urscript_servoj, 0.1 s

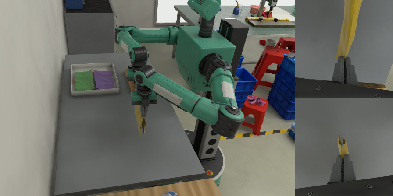R joints 94 -1 -82 93 -85 98 11, 459 148 195, -2 -1 -100, -99 11 2, 3. L joints 97 69 -86 119 -81 99 135, 476 348 195, -3 -1 -100, -99 10 3, 2. Torso joints 566. Base. Camera 741 1249 938, -24 -79 -57, -97 25 6
servoj([1.6362, -0.0253, -1.4319, 1.6183, -1.4840, 1.7074, 0.1915]) # right
rq_move(249) # right
servoj([1.6996, 1.2037, -1.4952, 2.0771, -1.4129, 1.7330, 2.3571]) # left
rq_move(250) # left
set_torso([0.566])
set_base([0.000, 0.000, 0.0000])

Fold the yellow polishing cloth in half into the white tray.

servoj([1.6364, -0.0262, -1.4322, 1.6173, -1.4843, 1.7072, 0.1906]) # right
rq_move(255) # right
servoj([1.6994, 1.2044, -1.4952, 2.0766, -1.4134, 1.7334, 2.3558]) # left
set_base([-0.002, -0.058, -0.0008])
